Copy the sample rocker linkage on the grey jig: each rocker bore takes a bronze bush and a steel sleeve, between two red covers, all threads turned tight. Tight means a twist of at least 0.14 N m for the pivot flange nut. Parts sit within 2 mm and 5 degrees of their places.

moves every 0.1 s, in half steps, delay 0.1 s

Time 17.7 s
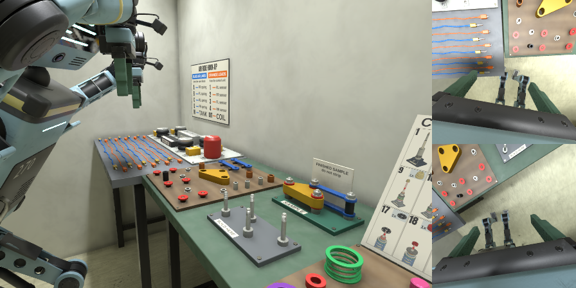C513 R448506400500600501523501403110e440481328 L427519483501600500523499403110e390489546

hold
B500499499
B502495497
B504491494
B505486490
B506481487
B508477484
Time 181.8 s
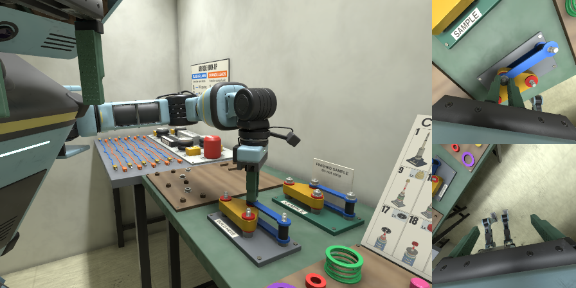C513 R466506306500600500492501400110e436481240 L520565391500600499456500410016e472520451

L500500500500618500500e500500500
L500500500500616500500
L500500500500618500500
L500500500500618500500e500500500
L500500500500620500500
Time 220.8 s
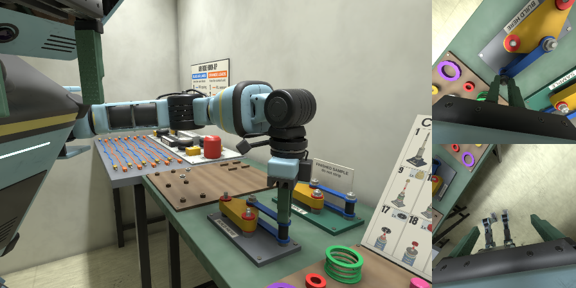C513 R466506306500600500492501400110e436481240 L533566368501600500543500590025e479519423

hold
L500494500
L500482500
L495472507500492500505e497480510
L485472522500482500500e494478532
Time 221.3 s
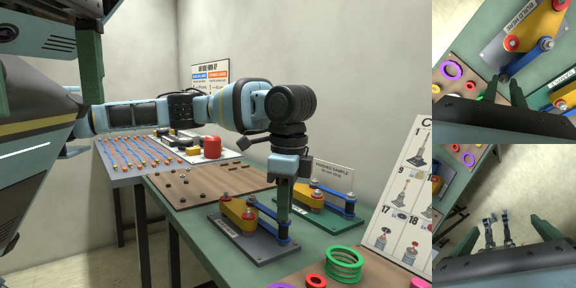C513 R466506306500600500492501400110e436481240 L533563368501600500543500590026e479518423

L472478545500468500500
L455490569500458500500
L445496586500448500500
L441498591500440502500
L441500591500434502500e457500604
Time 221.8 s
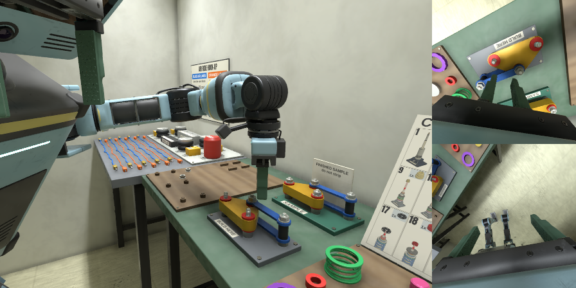C513 R466506306500600501492501400110e436481240 L522559385501600500507500600031e475515442

L439500591500430502500e450498601
L439500591500426502500e444500594
L440500593500420500500
L441500591500418500500
L438502593500418502500
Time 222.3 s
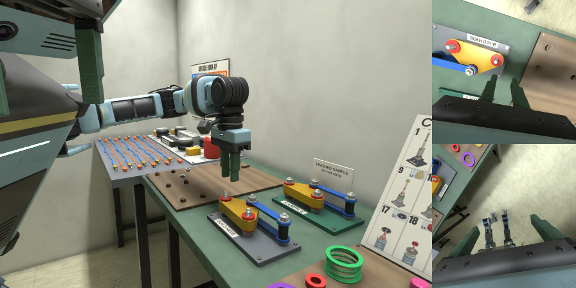C513 R466506306501600501492501400110e436481240 L506559410502600500441501580031e461516468

L441500591500420502500
L441498591500420502500
L438498593500420502500
L441500591500422502500
L441500591502426500500
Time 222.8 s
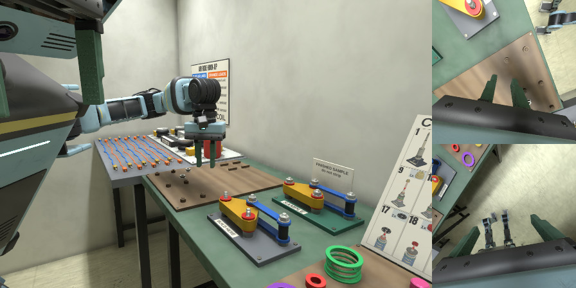C513 R466506306500600501492501400110e436481240 L489559435501600499401501517031e438518488

L441500591502432500500
L441504591500438502500
L441512590500444502500
L448524578500452500500
L460540562500462500500e426514511
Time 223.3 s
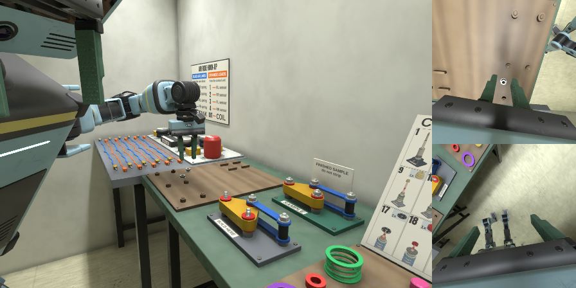C513 R466506306500600501492501400110e436481240 L473561460501600500409501458031e410521499

L473546539502474502500e453512506
L488538519e475508503
L497524506500498500500e490502503
Le496500502
L500502500
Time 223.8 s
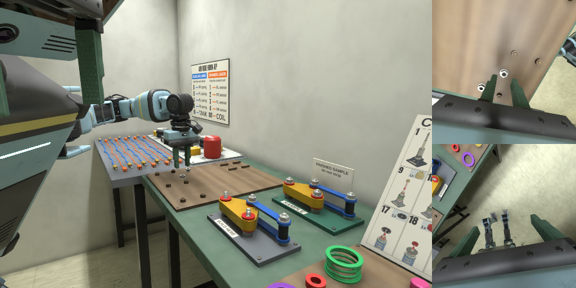C513 R466506306501600501492501400110e436481240 L468570468500600500417500444031e398524500

hold
hold
L502508500
L502518500
L500528500
L498532500
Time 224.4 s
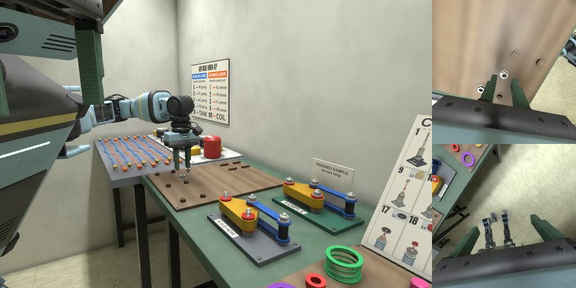C513 R466506306500600500492501400110e436481240 L468572468500600500417500444031e398524500

L500528500
L500520500
L500512500
L500508500
hold
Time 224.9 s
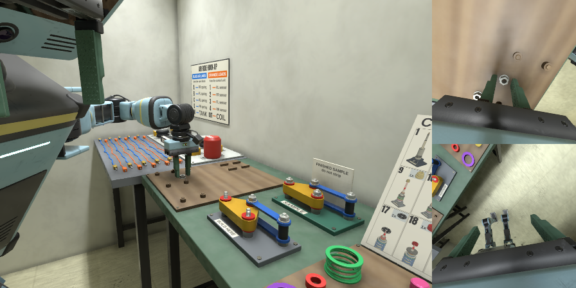C513 R466506306500600501492501400110e436481240 L468579468500600500417500444031e398524500

hold
L500500500500500500492
hold
L500500500500500500492
hold
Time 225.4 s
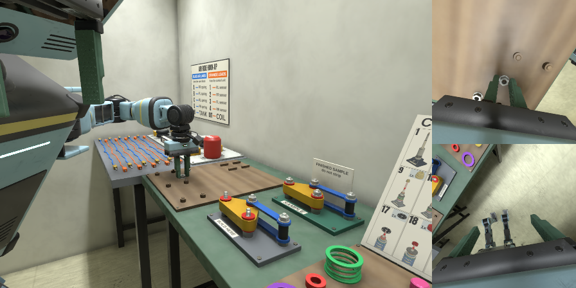C513 R466506306500600500492501400110e436481240 L468579468500600500417500444023e398524500

L500500500500500500493
hold
L500500500500500500493
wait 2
L500490500
L500480500
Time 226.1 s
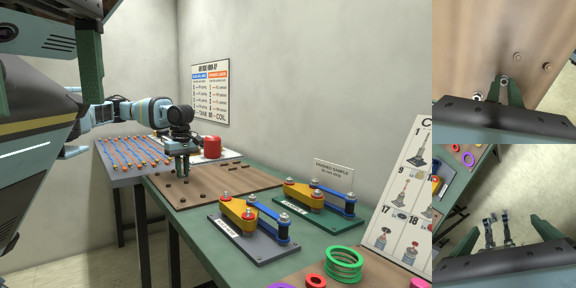C513 R466506306500600500492501400110e436481240 L468579468500600500417500444016e398524500

L500464498
L503448492500496500500
L510438483500478500500
L518438470500460500500
L526450455500446500500
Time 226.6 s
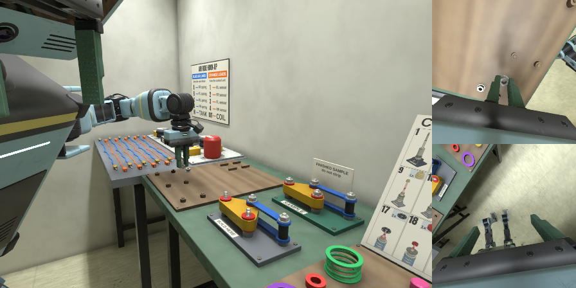C513 R466506306500600500492501400110e436481240 L469568466501600500421501438016e400523500

L531464443500434500500
L536480432500422500500
Re500500500 L539492424500416500500e579484481
L540500422500412500500
L539498426500408500500
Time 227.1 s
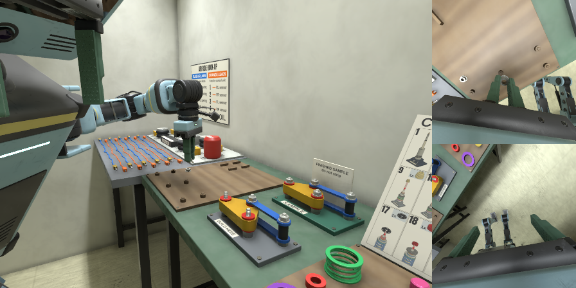C513 R466506306500600500492500400110e436481240 L477560449500600500475500403016e419520497

L539502426498408500500
L539500426498406498500
L539500424500404500500
L542500422500404500500e574482455
L542502422500408500500e566482452
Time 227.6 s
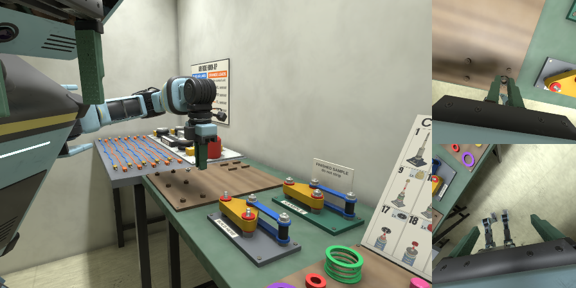C513 R466506306501600500492500400110e436481240 L488559429500600500558500419016e440517487

L542500422500412498500e565486445
L540500422500420498500e561490443
L539500424500428498500e555490442
L536504432498440500500e549492444
L531506443498454500500
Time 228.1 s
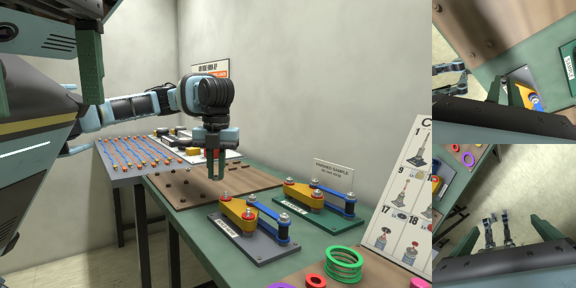C513 R466506306500600500492500400110e436481240 L500560407500600500599500484016e458513472

L521508462500472500500
L511512479
L505510491
hold
hold
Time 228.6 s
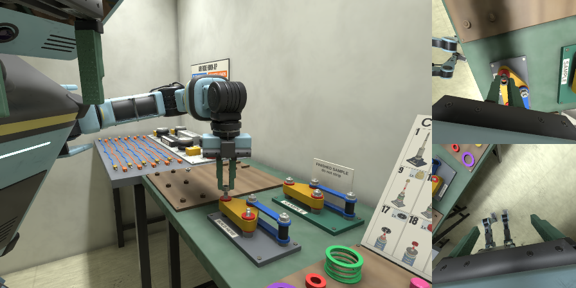C513 R466506306500600500492501400110e436481240 L505562398500600500600500507016e464513463

L498502502
L498504502500500498500
L500508500
L500512500
L500512500
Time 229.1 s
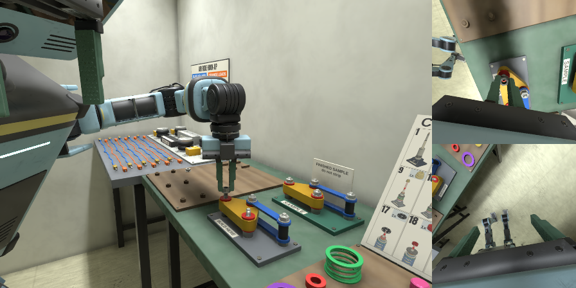C513 R466506306500600500492501400110e436481240 L505563398501600499600499507016e464514464

L500510500
L500508500
L500508500
hold
hold
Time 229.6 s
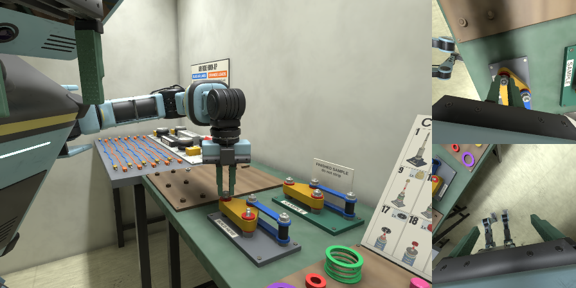C513 R466506306500600501492501400110e436481240 L505566398501600500600499507016e464515464

L500502500500548500500
L500502500500598500500e500502500
L500502500500614500500
L500502500500614500500
L500502500500614500500e500506502
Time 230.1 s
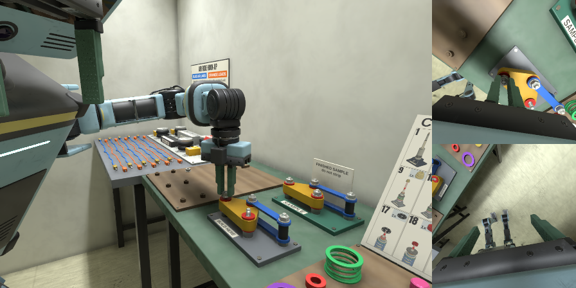C513 R466506306501600500492501400110e436481240 L505566398501600499582499442016e464516464

L500502500500616500500
L500502500500614500500e502502496
L500502500500616500500
L500502500500614500500
L500502500500614500500e502500496
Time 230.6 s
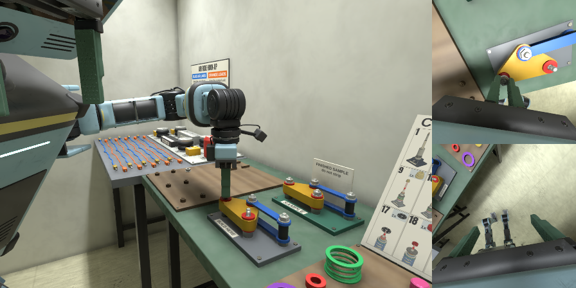C513 R466506306501600500492501400110e436481240 L505566398501600499487499401016e464517464

L500502500500616500500
L500502500500616500500
L500502500500616500500
L500502500500616500500e500500500
L500502500500614500500
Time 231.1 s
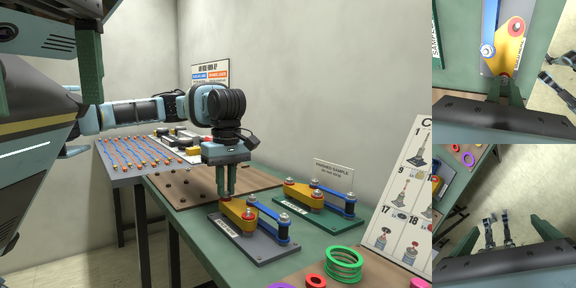C513 R466506306500600501492501400110e436481240 L505566398500600499406500466016e464519464

L500502500500614500500
L500502500500614500500e500502500
L500502500500614500500
L500502500500616500500
L500502500500618500500e500502500
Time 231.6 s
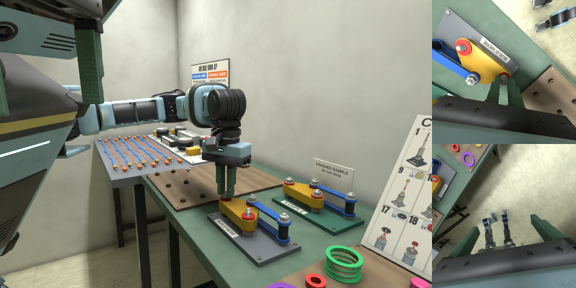C513 R466506306501600500492501400110e436481240 L505566398500600500425500567016e465519463

L500502500500616500500
L500502500500614500500
L500502500500616500500e500500500
L500502500500616500500
L500502500498616500500
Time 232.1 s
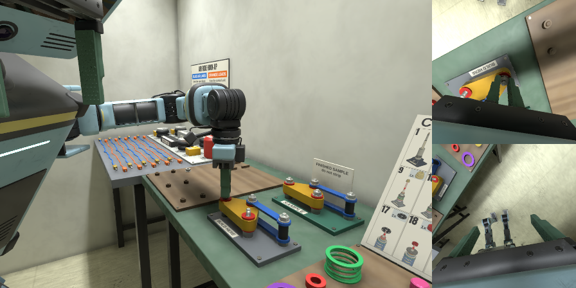C513 R466506306500600500492501400110e436481240 L505566398501600500525500597016e465520463

L500502500498606500500
L500502500500566500500
L500502500500524500500
hold
hold
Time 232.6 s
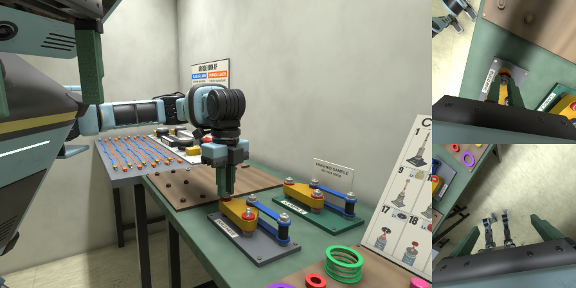C513 R466506306500600501492501400110e436481240 L505566398501600499577500563016e464521464

L500502500500448500510e500492500
L500502500500400500508
L500500500500382500500
L500498500500380500500e500496500
L500500500500382500500
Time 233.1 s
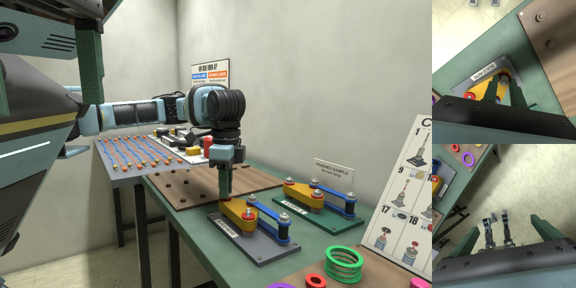C513 R466506306500600501492501400110e436481240 L505566398501600500518500598024e465520464

L500500500500382500500
L500500500500382500500e500496500
L500500500500382500500
L500498500500382500500e500490498
L500500500500382500500
